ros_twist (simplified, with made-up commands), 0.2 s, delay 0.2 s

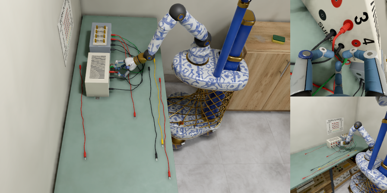R 606 173 57, 82 8 -57, 37 -83 41, 25, tips 0 -21 133, 16 9 133, -19 10 133. Base. Camera 438 1528 1397, -2 -65 -76, -100 -6 7

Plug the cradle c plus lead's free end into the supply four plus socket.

twist: {linear: {x: -0.065, y: 0.089, z: 0.082}, angular: {x: -0.02, y: 0.20, z: 0.60}}
gripper: {position: 0.023}
thumb: {thumb_x: 0.000, thumb_y: 0.000, thumb_z: 0.000}
index: {index_x: 0.000, index_y: 0.000, index_z: 0.000}
middle: {middle_x: 0.000, middle_y: 0.000, middle_z: 0.000}
cmd_vel: {linear: {x: 0.000, y: 0.000}, angular: {z: 0.00}}
